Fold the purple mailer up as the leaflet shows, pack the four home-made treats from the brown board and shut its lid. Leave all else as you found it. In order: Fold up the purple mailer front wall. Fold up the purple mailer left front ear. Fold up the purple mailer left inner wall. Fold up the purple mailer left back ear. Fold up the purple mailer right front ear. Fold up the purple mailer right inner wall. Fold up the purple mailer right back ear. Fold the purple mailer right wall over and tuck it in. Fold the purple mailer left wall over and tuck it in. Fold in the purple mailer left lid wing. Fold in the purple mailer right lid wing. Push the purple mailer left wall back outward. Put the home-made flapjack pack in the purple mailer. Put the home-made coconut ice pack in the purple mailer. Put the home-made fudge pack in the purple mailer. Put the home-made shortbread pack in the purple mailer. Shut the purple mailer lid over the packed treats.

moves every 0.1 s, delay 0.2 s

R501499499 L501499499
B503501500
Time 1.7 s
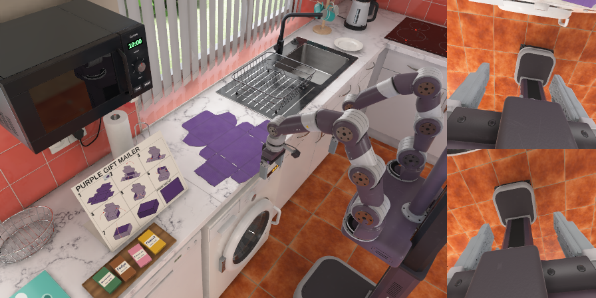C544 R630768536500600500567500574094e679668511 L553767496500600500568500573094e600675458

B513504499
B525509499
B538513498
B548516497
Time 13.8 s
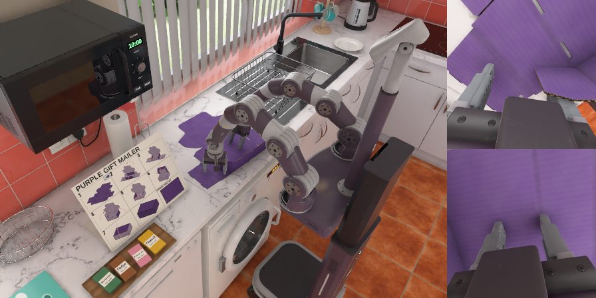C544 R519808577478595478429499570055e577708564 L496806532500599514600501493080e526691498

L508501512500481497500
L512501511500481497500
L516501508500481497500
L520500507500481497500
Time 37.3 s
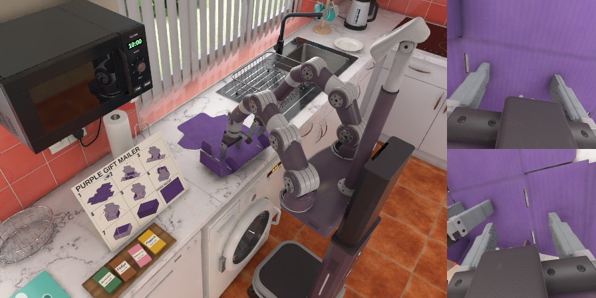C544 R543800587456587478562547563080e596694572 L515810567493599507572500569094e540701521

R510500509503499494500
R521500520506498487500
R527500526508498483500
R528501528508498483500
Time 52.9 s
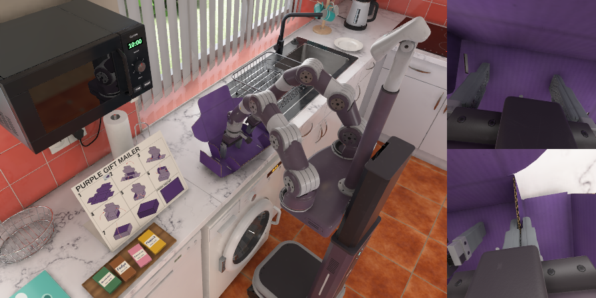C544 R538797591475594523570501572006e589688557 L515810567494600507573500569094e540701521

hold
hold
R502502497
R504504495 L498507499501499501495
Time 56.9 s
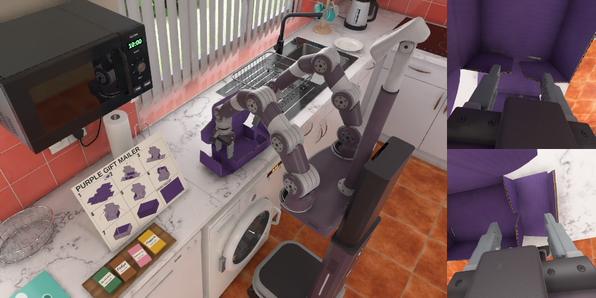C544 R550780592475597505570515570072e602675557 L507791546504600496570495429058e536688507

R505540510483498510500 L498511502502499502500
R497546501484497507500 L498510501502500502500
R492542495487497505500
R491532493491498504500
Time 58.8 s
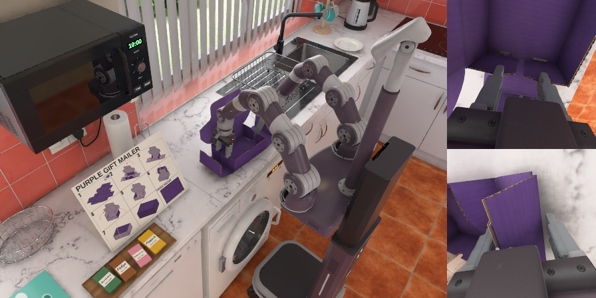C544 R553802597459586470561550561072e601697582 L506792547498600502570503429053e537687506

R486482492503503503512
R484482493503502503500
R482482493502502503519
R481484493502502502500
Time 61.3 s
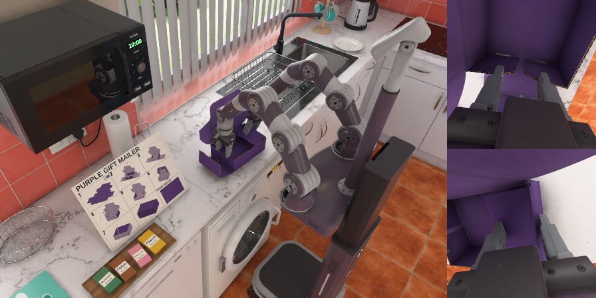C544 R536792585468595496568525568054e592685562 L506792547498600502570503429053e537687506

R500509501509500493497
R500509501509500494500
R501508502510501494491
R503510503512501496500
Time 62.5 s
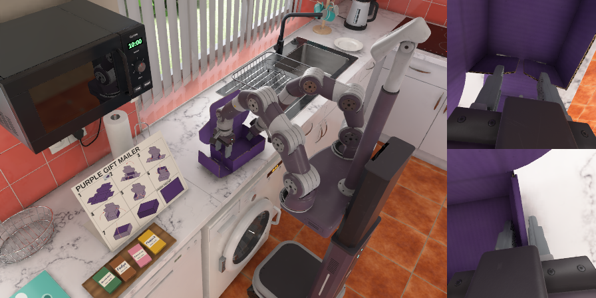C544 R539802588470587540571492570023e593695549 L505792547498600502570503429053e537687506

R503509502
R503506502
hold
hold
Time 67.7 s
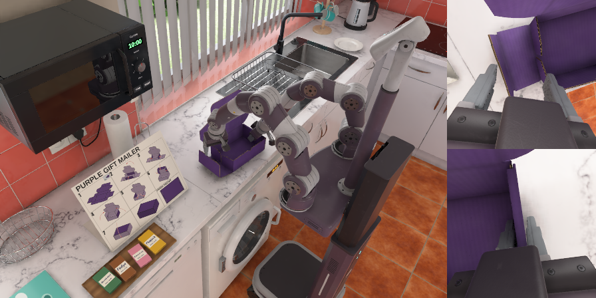C544 R541805589472586543569487571019e593698549 L495779537497597525592492539073e537677490

L491521494506482482500
L494535497506493482500
L499545500506500483500
R501503500 L505544504505502485500
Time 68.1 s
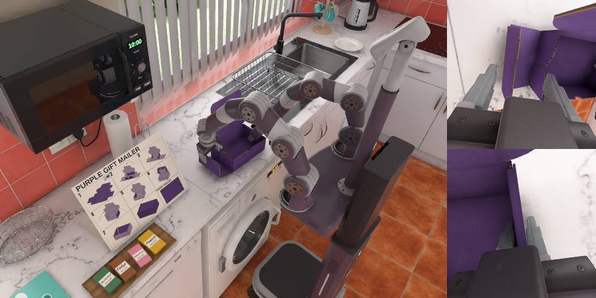C544 R541805589472586543569487571019e593698549 L491785534511593534569468566073e529681488

L509536507504503489500
L509523506503502493500
L506510503
hold
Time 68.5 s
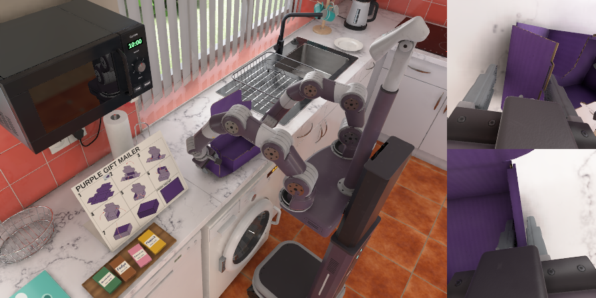C544 R541805589472586543569487571019e593698549 L492801536530587539562451561073e515697491

L501500500500501501500
hold
hold
L504497504501499501500
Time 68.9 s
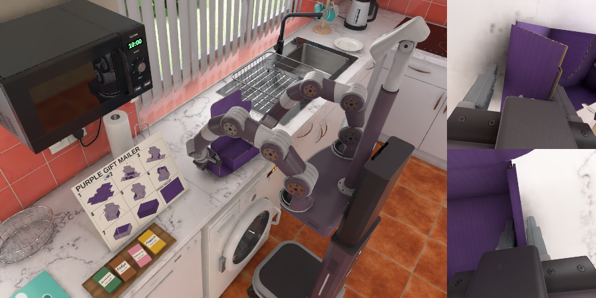C544 R541805589472586543569487571019e593698549 L493803537531586540562450561073e514700492

L509494510502498502500
L511489513503498502500
L510483513503498503511
L510480514503498503500
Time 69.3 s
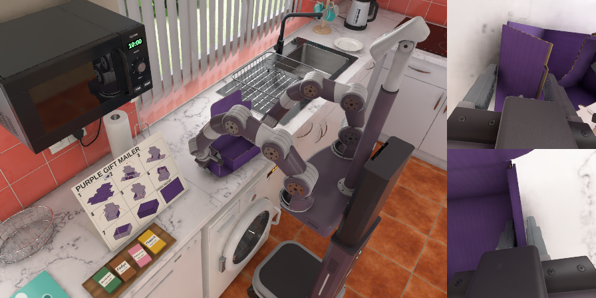C544 R541805589472586543569487571019e593698549 L495801539528586542562450561073e515698492

L509480515503497503508
L510482517503498502500
L510484518502499501500
L512485518502499500500
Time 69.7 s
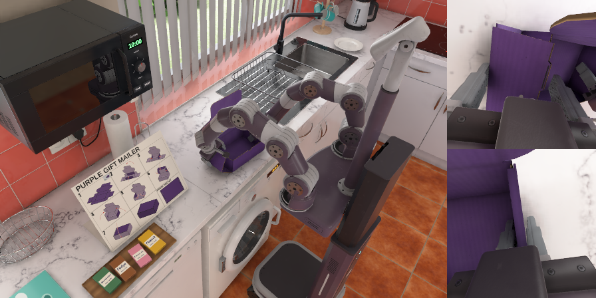C544 R541805589472586543569487571019e593698549 L498794545523586546562451561092e521692493

L515486517502500499500
L518490516502500499500
L519494517
L514497513
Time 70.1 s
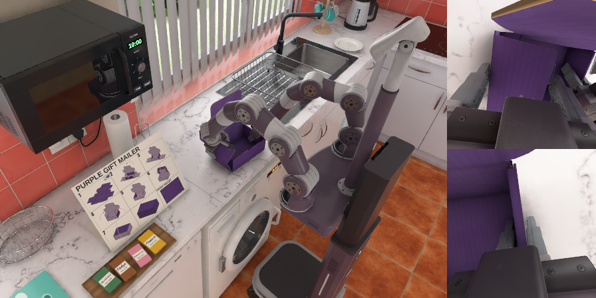C544 R541805589472586543569487571019e592698549 L503788553522585548561449561093e526688495

L507498506
hold
L502499501
L502499501501500499477
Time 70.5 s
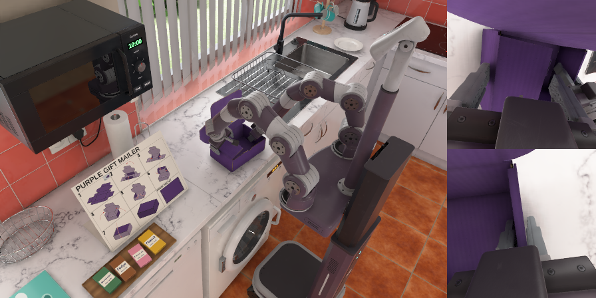C544 R541805589472586543569487571019e593698549 L507787557522585548561449561093e530687497

L499500499
L496503496502501497479
L497506497500501499500
L498508498495501505491
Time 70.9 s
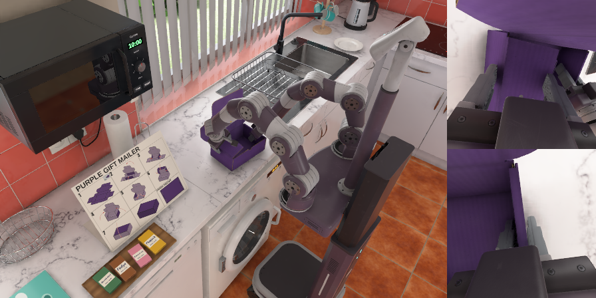C544 R541805590472586543569488571020e593698549 L505787556521585548562450560067e529687497

L499507499491500510500
L501507500489500512500
L501508499490500512500
L499508499492500511496
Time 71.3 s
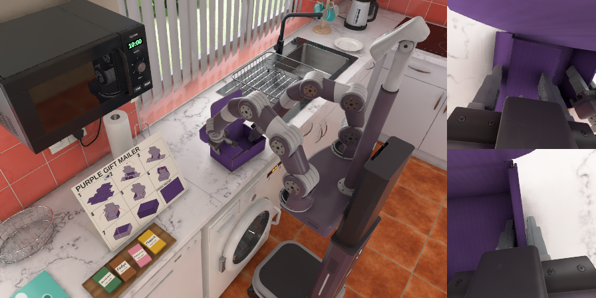C544 R541805589472586543570487571019e593698549 L504790555515590540566461564057e530688498

L499508499493499509500
L500508499493499509497
L499508499494499510500
L499509499494500510497
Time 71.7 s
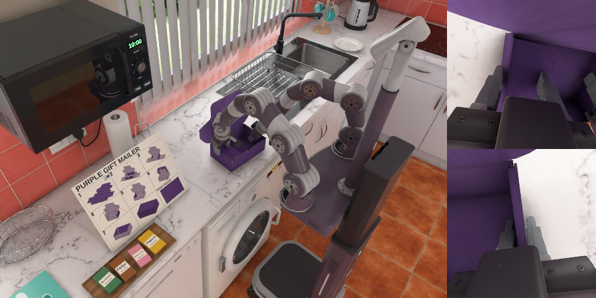C544 R541805589472586543570487571019e592698549 L504794555501596528570479568051e534687502

L499509498495500509500
L499508498495500509491
L497509496496499511500
L497513496499499514490
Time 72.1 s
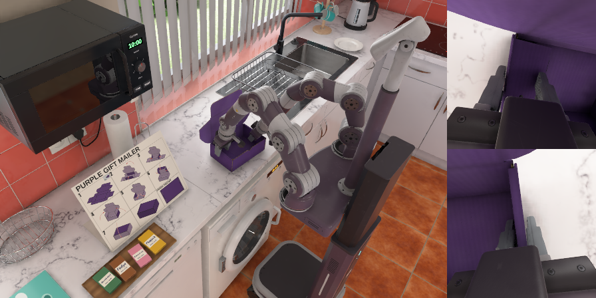C544 R541805589472586543570487571019e592698549 L504797554488597520572495569041e537687506

L495512495504500514490
L498512495507501512500
L498511493508501510490
L497509492509501510500
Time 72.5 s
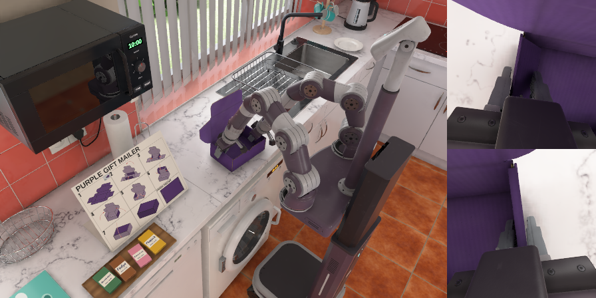C544 R541805589472586543569487571019e592698549 L502800553470593521572507569032e540689508

L499508494507500508500
L499509495503499505500
L499510496
L499510497
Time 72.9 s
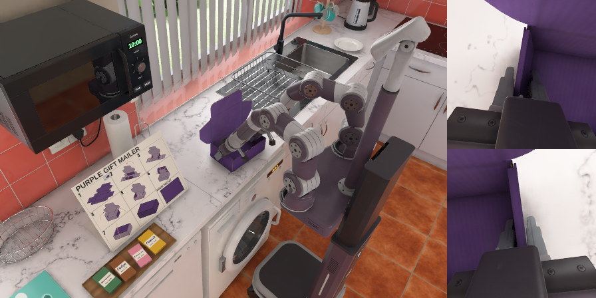C544 R541805589472586542569488571019e592698549 L501802551460586532572508569024e548698497

L499508498
L499507498
hold
hold
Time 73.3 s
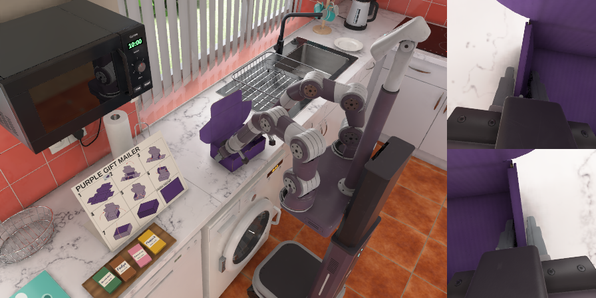C544 R541805589472586542569488571019e592698549 L501805551460586533572508569024e549701496

hold
hold
L498503497498500503500
L498503496497500504505
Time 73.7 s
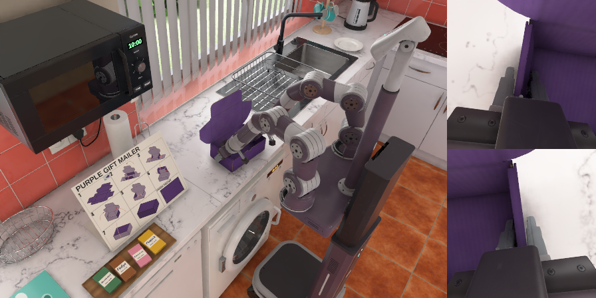C544 R541805589472586542569488571019e592698549 L501805551460586532572508569024e549701496

L497502496495500506500
L496502495494500508500
L496502495495500507500
L496503496496499505500
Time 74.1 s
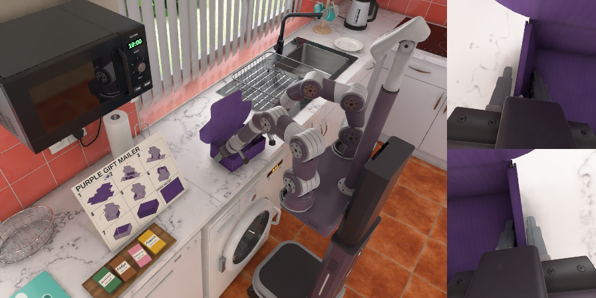C544 R541805589472586543569488571019e592698549 L501805550456585528572515568030e549702497

L497507496
L498511497e499509503
L498514497e498511503
L498515497e499512502
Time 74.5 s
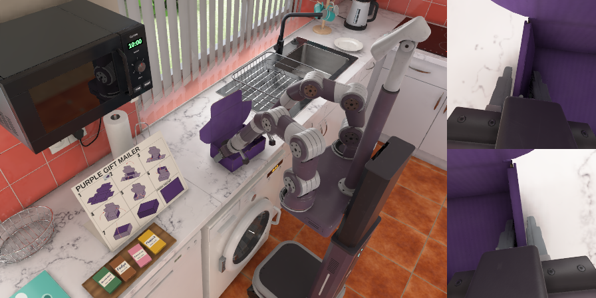C544 R541805589472586543569488571019e592698549 L500805550451584524571521567029e550703498

L498514498
L498512498
L498505499503500501500
L499497500504500500504
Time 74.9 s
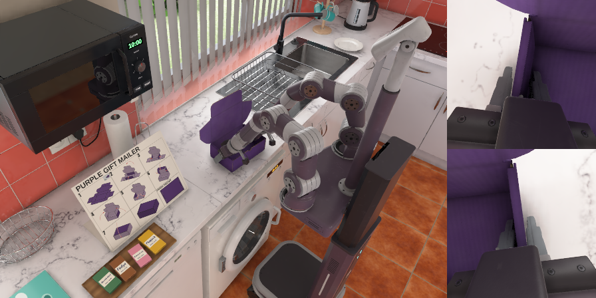C544 R541805589472586543569488571019e592698549 L500806549453585523571521567029e549702500

L498493499505500500500
L498492500505500500500
L498496500504500500500
L498502500502500500500
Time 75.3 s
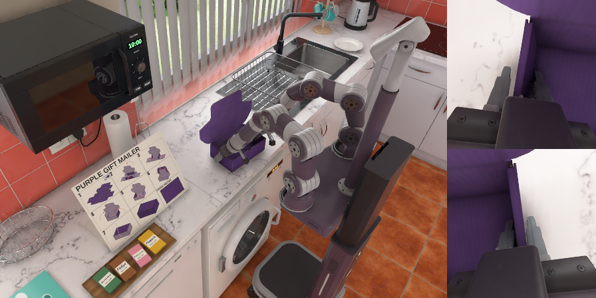C544 R541805589472586543569488571019e593698549 L500805549454585526571517568033e549701498

L499506500
L500507500
hold
hold
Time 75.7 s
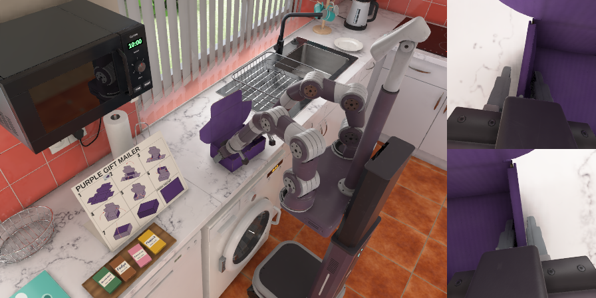C544 R541805589472586543569488571019e592698549 L500805549455585528571515568033e549702497

hold
L499503499499500502496
L499501498498500504500
L499500498496500506500
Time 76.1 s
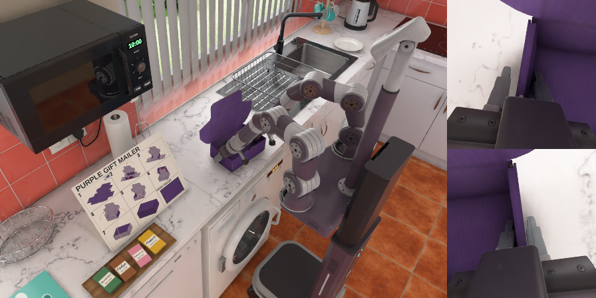C544 R541805589472586543569488571019e592698549 L500805549455585528571516568032e549702497

L498500498496500506500
hold
L499501499499499502500
hold
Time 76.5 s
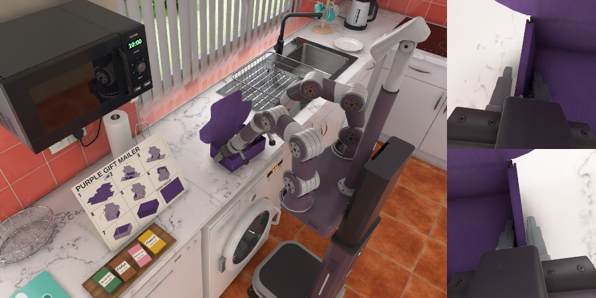C544 R541805589472586543569488571019e593698549 L500805549451584523571523567030e550702498

hold
L499506499
L499511499
L499514498500500501500
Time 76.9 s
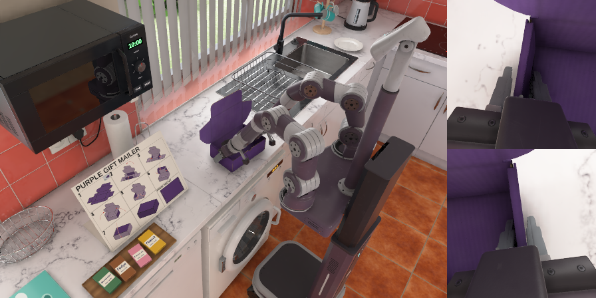C544 R541805589472586543569488571019e592698549 L500805549450584522570524567030e550702499

L499515498
L498514498
L498511498
L499504499502500500500
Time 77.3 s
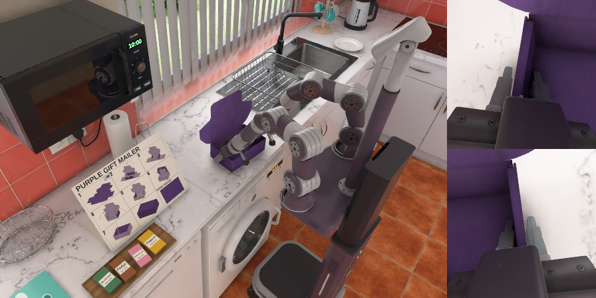C544 R541805589472586543569487571019e592698549 L500806549450584522570524567029e550704499

L499497500504500499504
L500493501506500498500
L500492502507500498500
L500497501
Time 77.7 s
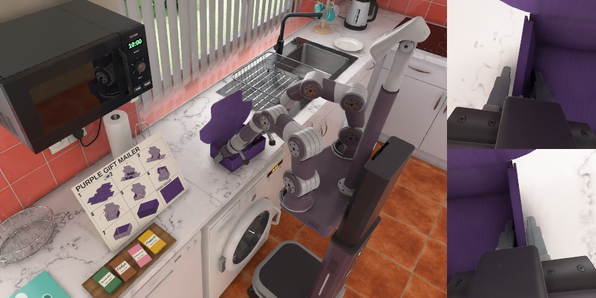C544 R541805589472586543569488571019e593698549 L500806549453585523571521568033e549702499

L500504501502500499500
hold
L500502500500500500500
hold
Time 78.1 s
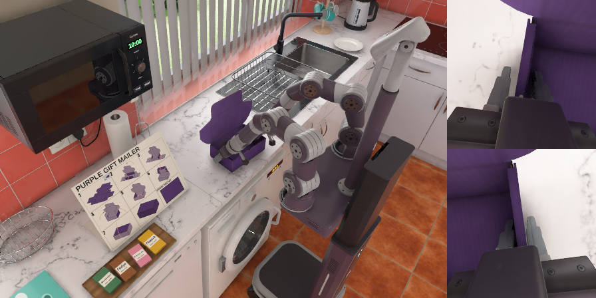C544 R541805589472586543569487571019e592698549 L500806549455585528571515569033e550702496

hold
R500503501 L500495499500500500503
R500504501 L502486499
L507471497499499495500
L513461493497499490492
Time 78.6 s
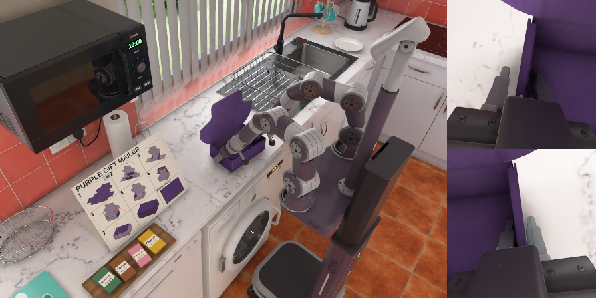C544 R541805589472586543569487571019e592698549 L500805549455585528571516569036e549702497

L511464493497500488500
L504475494498500488500
L498482495499500488500
L494486494500501489483
